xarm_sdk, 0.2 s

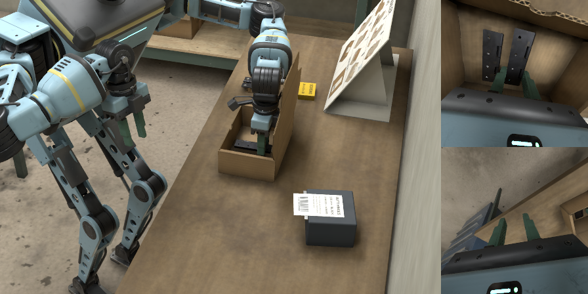R 414 -215 174, 20 0 -98, 0 100 0, 35. L 565 111 25, -1 1 -100, -37 93 1, 33. Base. Camera 1385 -1112 1119, -50 63 -60, 78 62 0
right.set_servo_cartesian([413.9, -214.6, 173.5, -180.0, 11.7, 179.9])
right.set_gripper_position(272)
left.set_servo_cartesian([564.6, 111.1, 25.3, 179.5, -0.2, -158.1])
left.set_gripper_position(254)
base.move(0.0, 0.0, 0.0)

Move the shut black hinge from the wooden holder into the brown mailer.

right.set_servo_cartesian([413.7, -214.6, 173.7, -180.0, 11.7, 179.9])
left.set_servo_cartesian([564.7, 111.2, 13.3, 179.4, -0.3, -158.5])
left.set_gripper_position(339)
base.move(0.1, 0.0, 0.0)
